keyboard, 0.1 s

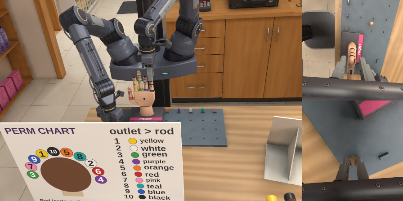R -252 902 1064, 1 100 0, 87 -1 -49, 16. L -65 699 1164, 1 100 0, -11 0 -99, 29. Camera 1737, -5 58 81, 100 9 0

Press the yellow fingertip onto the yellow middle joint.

R> d2 r22 w2 q3 x16 L> d18 r2 s8 e3
